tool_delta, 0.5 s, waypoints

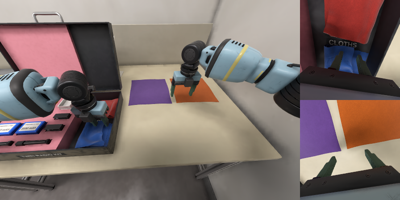R 165 349 395, 0 100 0, 100 0 6, 89. L -218 388 241, 4 100 0, 100 -4 -4, 42. Base. Head 0 45. Camera 422, 0 71 71, 100 0 0

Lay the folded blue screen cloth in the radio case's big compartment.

R500500500 L501500506 B500500500
